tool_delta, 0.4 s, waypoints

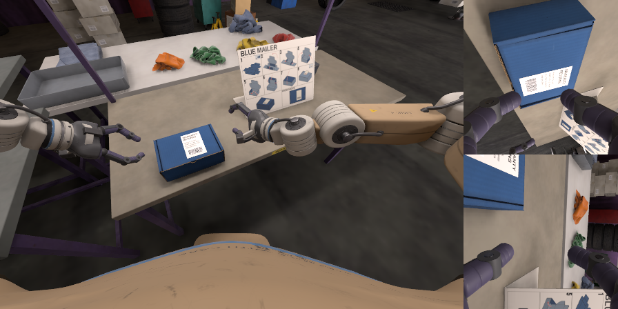R 9 356 382, -57 45 68, -19 -88 43, 50, tips 0 -33 146, 0 33 147. L -275 358 277, 44 79 43, -38 -27 88, 36, tips 0 27 146, 0 -26 147. Base. Head 0 55. Camera 550, 0 82 57, 100 0 0

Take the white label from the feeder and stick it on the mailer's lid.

done
